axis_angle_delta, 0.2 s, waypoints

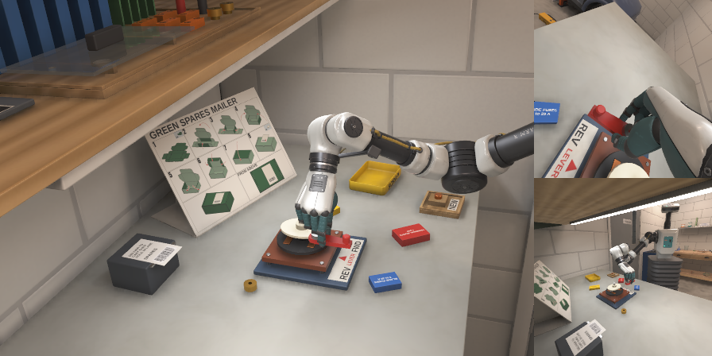R 497 -379 976, 0 -1 -100, 57 82 -1, 11, tips 15 29 124, 15 65 125, 7 44 63, -10 42 57, -22 42 51. Base. Camera 805 564 1620, -18 -88 -45, -97 24 -8

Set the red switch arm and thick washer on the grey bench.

position: -0.4 5.5 -3.7; rotation: 0.88 -0.47 0.05 0.7; gripper: 0.0; thumb: 0.2 2.1 -0.7; index: 0.4 -2.1 -0.7; middle: 0.0 0.1 -0.1; ring: 0.0 0.1 -0.1; little: 0.0 0.0 0.0
base: 0.0 0.0 0.0
